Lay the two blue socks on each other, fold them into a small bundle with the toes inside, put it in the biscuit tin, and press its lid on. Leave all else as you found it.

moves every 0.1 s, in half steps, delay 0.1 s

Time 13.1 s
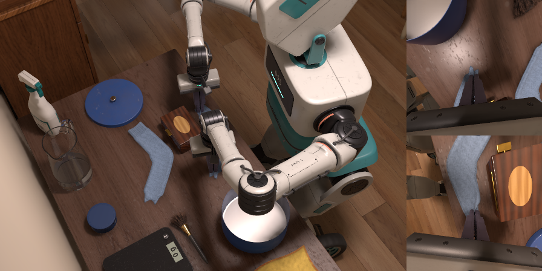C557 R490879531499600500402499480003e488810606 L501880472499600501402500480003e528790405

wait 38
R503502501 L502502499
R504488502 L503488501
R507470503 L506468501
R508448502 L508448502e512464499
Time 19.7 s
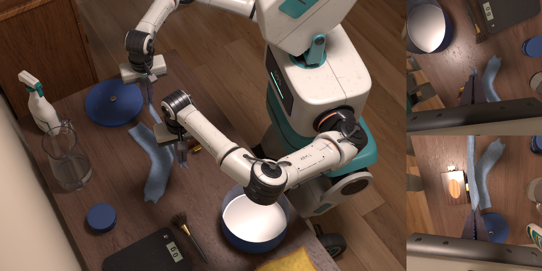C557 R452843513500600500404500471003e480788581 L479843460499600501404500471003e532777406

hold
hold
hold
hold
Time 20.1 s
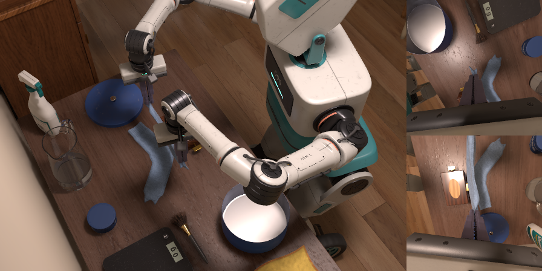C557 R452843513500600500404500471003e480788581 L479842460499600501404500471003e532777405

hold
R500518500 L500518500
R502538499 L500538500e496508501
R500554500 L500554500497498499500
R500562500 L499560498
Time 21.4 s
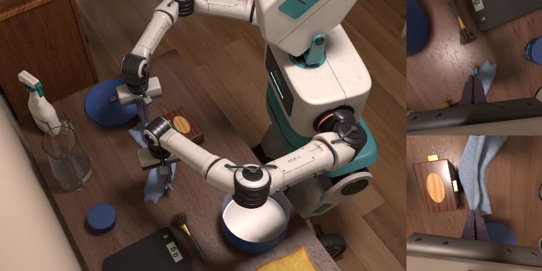C557 R446868511500600499404500471003e478800580 L465868455501600500404500471003e525789409

R474536494 L459536487
R473536492 L463536489
R475532493 L469532490
R481526494 L474528491
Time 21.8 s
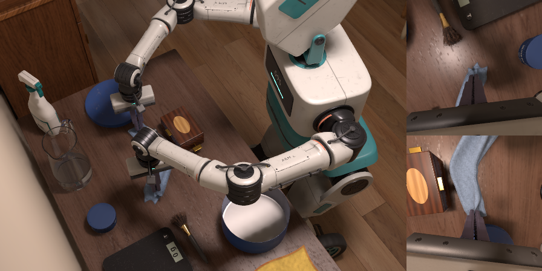C557 R440875510501600500404500471003e477804575 L457875452501600500404501471003e521795414

R489516495 L485516496
hold
hold
hold
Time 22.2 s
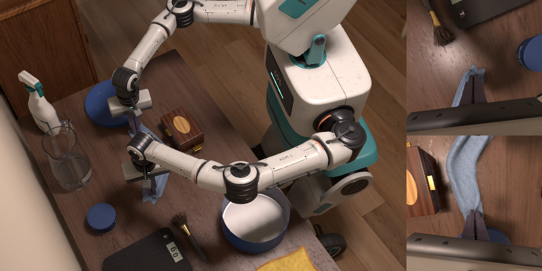C557 R438878509500600499404500471003e477806573 L454878452500600500404500471003e519798417

R498500501500500500513 L500500500500500500513
hold
hold
hold
hold
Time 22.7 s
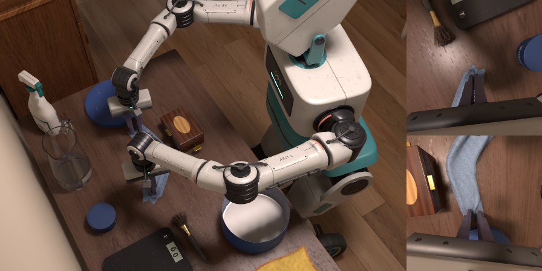C557 R438878509500600499404500471016e477806573 L454878452500600500404500471013e519798417

hold
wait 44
R497498499502502499518 L497498499500500500518
R487486499503506501500 L486486497500496500500
R477470502501512502500 L479470498500490500520
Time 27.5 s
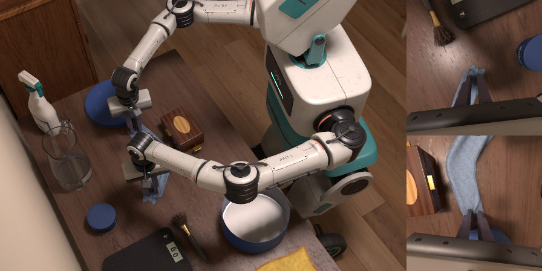C557 R437878509500600500404500472016e477806573 L454878451500600500404500471016e519798417

R481450518500530500500 L488452501501472502500
R492438535500548500515 L502442503500452500507
R499456544500558500500 L511462505500442500500
R501486548500564500500 L510490508500438500500
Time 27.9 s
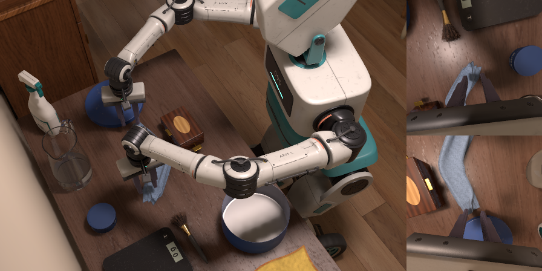C557 R434868513500600500400500493035e477801574 L452869451500600500413500451037e519794419

R500504549500566500500e508492543 L509504506500438500500e503486498
R500504549500566500500 L510504508500438500500
R500504546500566500500 L512506506500438500500
R501506543502562499500 L511508505500444500503
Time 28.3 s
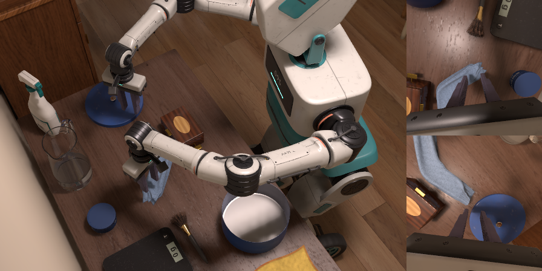C557 R434867524500600500409500542035e479799584 L454867453500600500445500416037e520791418

R499506534502548499500 L507504503500456500500
R500502524500532500500 L505502504500470500500
R499500513500516500500 L502502503500486500500
R499500503
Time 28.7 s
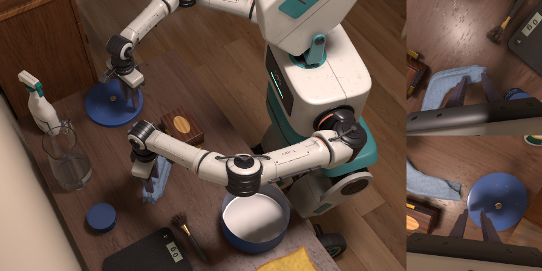C557 R434868531500600500431500573035e481800590 L456869454500600500477500403040e520790417

hold
hold
hold
hold
L497512499
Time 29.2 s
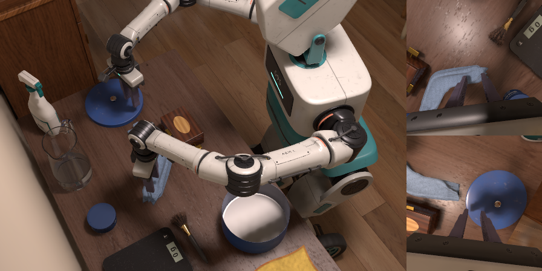C557 R434868532501600500433500574035e481800590 L456869454500600500478500402040e520790417

L497524499
L496536501
L496540501500502500500
L497538499
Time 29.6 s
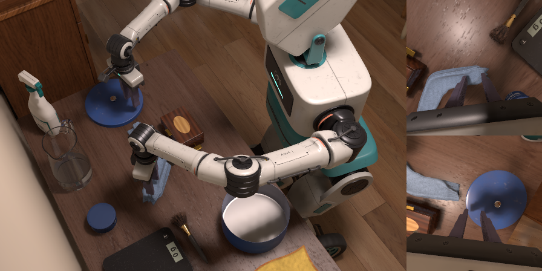C557 R434868532501600500432500574035e481800590 L455873454500600500478500402040e519792418

L500528500
L500514500500500500497
L500504500500500500490
L501506504
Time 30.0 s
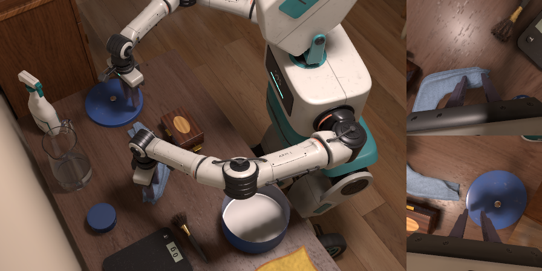C557 R434867532500600500432500574035e481800590 L455879454500600500477500403040e519796418

L503504508500500500490
L504504509500500500490
L504504512500500500490
L504504512500500500490
